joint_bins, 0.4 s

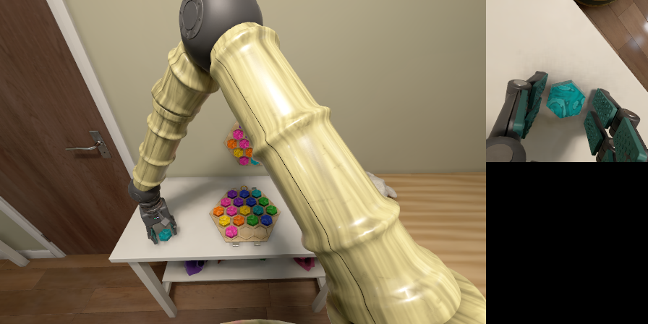R joints 132 -15 36 105 -33 -32 45, 599 181 34, 0 0 -100, -32 95 0, 57. Torso joints 597. Base. Head -13 36. Camera 136 -20 661, 79 -18 -59, -22 -97 0

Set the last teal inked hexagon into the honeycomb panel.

126 127 127 128 128 130 128 131 128 128 128 128 128 128
